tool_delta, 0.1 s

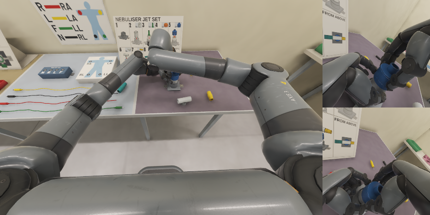R 76 385 494, 1 100 0, 84 -1 54, 40, tips 17 16 123, 26 73 125, 6 72 124, -14 43 56. L 71 428 499, 72 38 -58, -62 0 -78, 22, tips 17 -19 124, 26 -70 125, 6 -45 63, -13 -42 57. Base. Camera 483, 0 82 57, 100 0 0

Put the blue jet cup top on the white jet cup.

R499499501501499523485t504539488i498478494m500480493r500500500 L497500499501500500485t503473493i498528490m500500500r500501501 B500500500
